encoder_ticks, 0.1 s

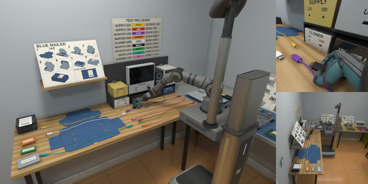R joints -29 71 -14 69 -71 -30 111, 591 308 -5, -13 56 -82, 97 23 0, 10, tips 16 21 91, 15 51 92, 5 37 62. Torso joints 579. Base. Camera -615 1004 753, 78 -47 -40, -52 -85 -1
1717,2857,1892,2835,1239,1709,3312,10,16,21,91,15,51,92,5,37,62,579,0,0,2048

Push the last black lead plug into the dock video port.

1715,2862,1892,2833,1237,1713,3314,0,17,45,79,19,32,78,5,37,59,579,0,0,2048
